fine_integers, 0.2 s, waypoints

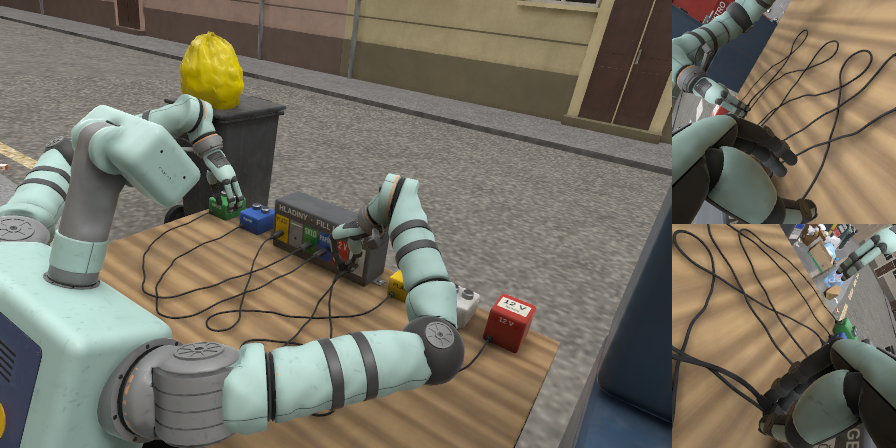R 583 -151 98, 14 -1 -99, -6 100 -2, 8, tips 11 26 104, 19 45 106, 6 49 105. L 536 144 149, 16 -1 -99, 8 100 0, 32, tips 13 -17 105, 21 -62 105, 5 -62 106. Base. Camera -136 -577 575, 76 49 -42, 57 -81 10
58270,-15058,9789,-960,29981,-187,835,1116,2598,10430,1929,4520,10580,570,4865,10486,53634,14413,14880,1193,29824,-40,3186,1289,-1722,10451,2054,-6182,10513,511,-6154,10564,0,0,0

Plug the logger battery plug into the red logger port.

58478,-10189,9333,-1280,30110,-638,0,1411,4797,9629,1776,3293,10099,478,3881,10001,53585,14487,14877,1300,29909,-36,3216,1325,-1668,10451,2050,-6253,10530,509,-6236,10561,-4,8,3
